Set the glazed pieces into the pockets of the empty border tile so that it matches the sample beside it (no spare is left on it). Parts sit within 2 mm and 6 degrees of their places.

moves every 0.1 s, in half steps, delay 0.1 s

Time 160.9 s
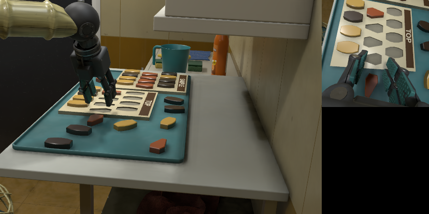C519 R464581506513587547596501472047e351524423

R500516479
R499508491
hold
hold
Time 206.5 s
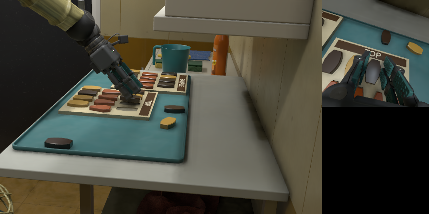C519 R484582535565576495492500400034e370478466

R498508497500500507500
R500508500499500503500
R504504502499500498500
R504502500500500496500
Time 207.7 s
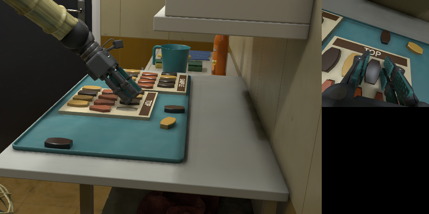C519 R483584534571570495493500400034e370480464

R500502500500500500505
hold
hold
R498496501
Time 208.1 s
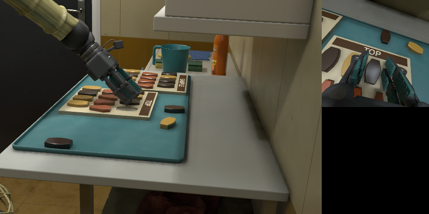C519 R483585534571570495493500400040e370480464

R499486503
R503474501
R520468498500498500500
R543468494500496500508
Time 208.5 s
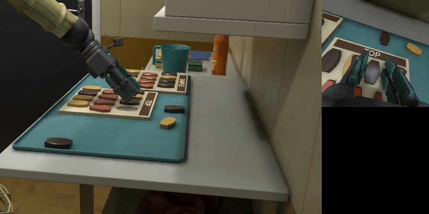C519 R484580534571570495493500400040e369478465

R574480487498494501500
R598492482498494501500
R609506481501492502500
R603516482500492500500
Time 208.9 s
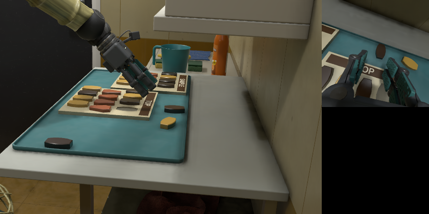C519 R501578531570571498497499400048e376481469

R579520484500494500500
R551520491
R524510498
hold
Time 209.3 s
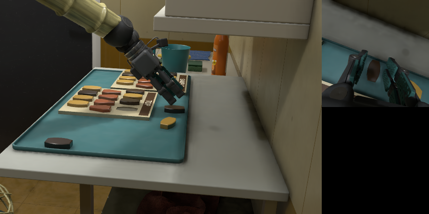C519 R516582528570572501501500400048e384487471

hold
hold
hold
hold
R497500499
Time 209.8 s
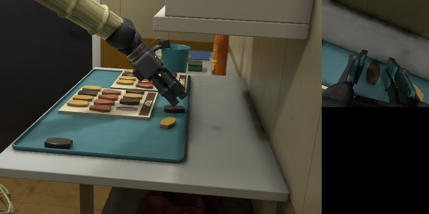C519 R516582528570571500501500400048e384487471

hold
hold
R500498500
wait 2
R501510497501498497500
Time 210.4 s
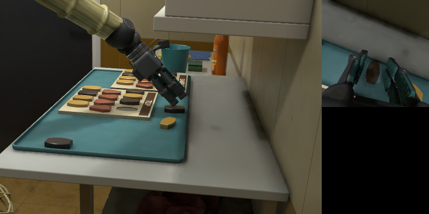C519 R515582528570571500501500400048e383487471

R502520496
R501522497
R500514500
R499506503
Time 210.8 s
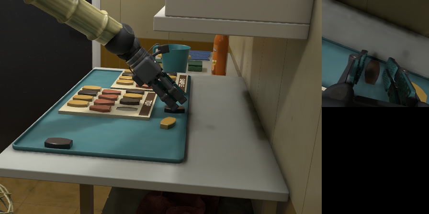C519 R516585527571570501502500400048e384489469

hold
hold
R500500500500500500480
hold
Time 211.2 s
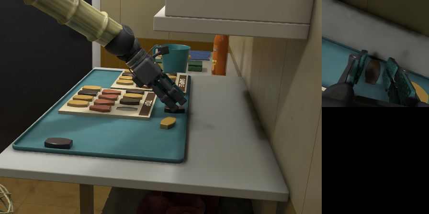C519 R516586527571570501502500400043e385489469

hold
hold
R500498500
R500486500
R498472501500500500490
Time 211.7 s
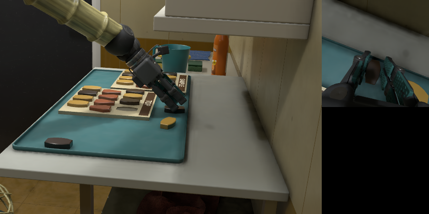C519 R516586527571570501502500400035e384489469

R486464499
R470464497501502502500
R451470491500504504500
R433478488499506505500
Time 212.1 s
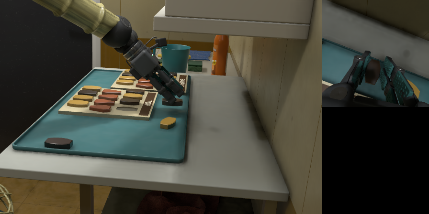C519 R511578526570571501501501400034e378484467

R413484486499508505500
R403492485501508506500
R409504483501508506500
R425514486500508507500e459482485
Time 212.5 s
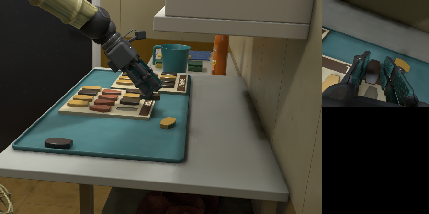C519 R491576523568573497495501400034e365479461

R449520492e475488493
R467518496
R483520498499502503500
R495518499
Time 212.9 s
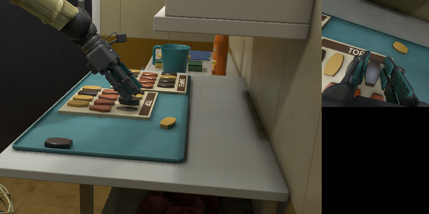C519 R483580522566575495492500400034e362478460

R498512501
hold
R500500500
hold
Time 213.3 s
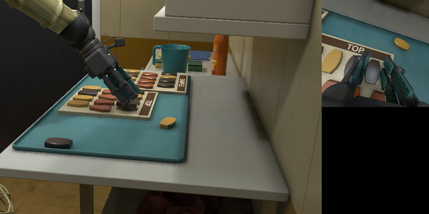C519 R482581521565575495492500400034e363478460

hold
hold
R498500501501500502500
R499502498502500508500
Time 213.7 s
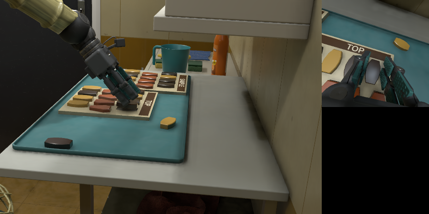C519 R483582522565576495492500400034e363478460

R499504498501500509500
R500506500
R501506502
R504502500501500497500
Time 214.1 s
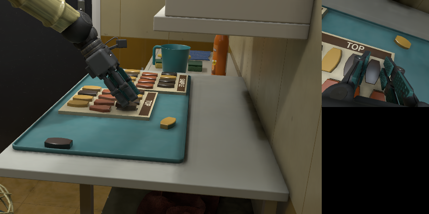C519 R483583521562578495492500400034e364478461

R504502500500500493500
R500504500499500487500
R496506500498500485500e499504494
R496506500500500488500
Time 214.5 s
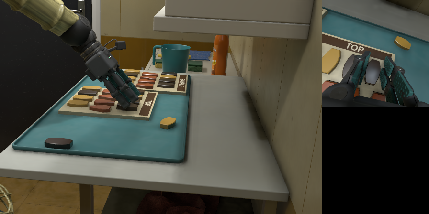C519 R483584521568573495492500400034e364479460

R497502502499500491500
hold
R499500503
hold
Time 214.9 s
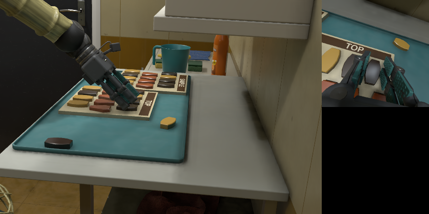C519 R482584521571570495492500400034e363480458

hold
R500500500500500500510
R500500500500500500504
hold
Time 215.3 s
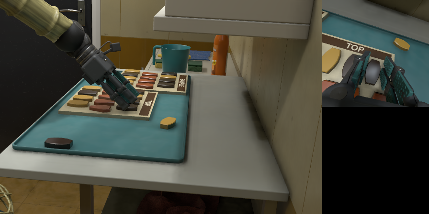C519 R482584521571570495492500400040e363480458

hold
R500492500
R500480500
R495466503
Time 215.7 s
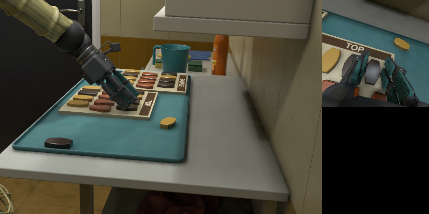C519 R482583521571570495492500400039e362479458

R487458510
R477448516501500502540
R465438523500500504540
R453428530500500504540
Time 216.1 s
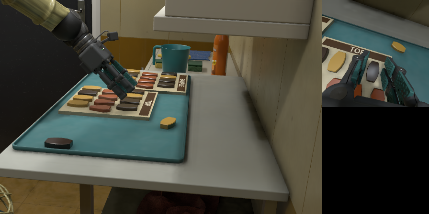C519 R478572524570571495492501400062e355473461

R443424538499500505540
R440428540500500507531
R439440542501500506500
R440462540501500506500
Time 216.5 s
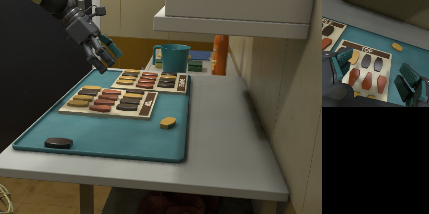C519 R467558531568574495492500400110e343464464

R440484540500500507500
R438502541500502507500
R439508542501500506500e494500494
R443508538501500506500e504514479
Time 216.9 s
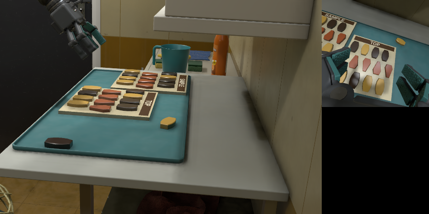C519 R452555542564577495492500400110e338461466

R453510530501500506500e503508489
R464508526e498498504
R474504520499500503500
R485502511
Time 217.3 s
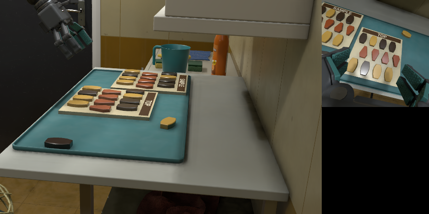C519 R444557547562578495492500400110e338461466

R495502503
hold
hold
hold
